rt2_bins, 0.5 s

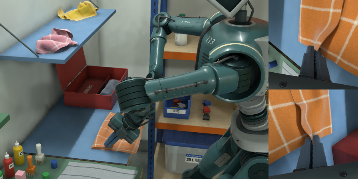R 459 -121 27, 64 1 -77, 77 1 64, 2. L 463 131 29, 64 0 -77, -77 1 -64, 2. Base. Camera 150 1269 799, 17 -89 -42, -98 -19 0

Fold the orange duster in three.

0 123 128 131 128 126 128 207 123 128 131 128 126 128 207 128 128 128
